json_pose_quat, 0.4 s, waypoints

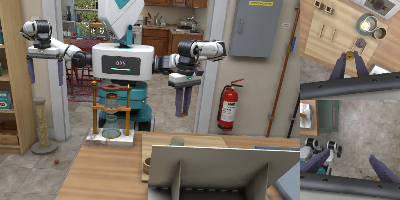R 280 -340 232, 0 0 -100, 0 -100 0, 128. L 485 309 207, 0 1 -100, 60 -80 -1, 26. Base. Camera 1418 216 608, -93 -4 -36, -6 100 5
{"right": {"position": [0.280, -0.340, 0.232], "rotation": [0.000, 1.000, -0.001, 0.000], "gripper": 0.128}, "left": {"position": [0.485, 0.309, 0.207], "rotation": [0.006, -0.949, -0.316, -0.001], "gripper": 0.026}, "base": [0.000, 0.000, 0.000]}

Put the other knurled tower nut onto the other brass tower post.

{"right": {"position": [0.279, -0.341, 0.232]}, "left": {"position": [0.440, 0.171, 0.285], "rotation": [0.002, -0.892, -0.452, 0.002], "gripper": 0.016}}
